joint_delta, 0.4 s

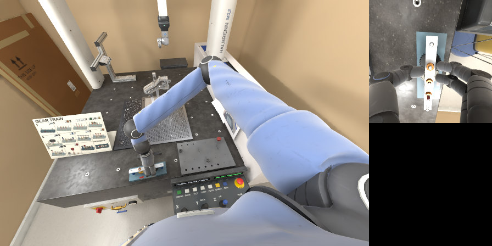R joints 84 10 -116 114 -67 -16 17, 513 79 68, 0 0 -100, -100 7 0, 24, tips 0 -24 158, 15 23 160, -15 22 160. Torso joints 922. Base. Camera 133 -25 873, 63 -19 -75, -28 -96 0

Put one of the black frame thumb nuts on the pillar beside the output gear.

R520507508519493515511503t500498500i500503500m500503500 T502 B500500500
